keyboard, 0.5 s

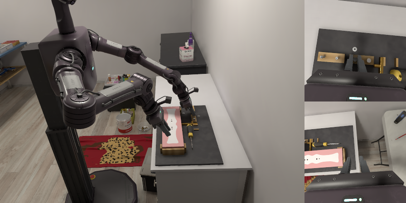R 24 637 830, 46 89 -2, -4 0 -100, 26. L 209 827 1250, 44 90 -1, -4 0 -100, 13. Base. Camera 863, -4 50 87, 100 7 0

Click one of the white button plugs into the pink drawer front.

L> r11 x3
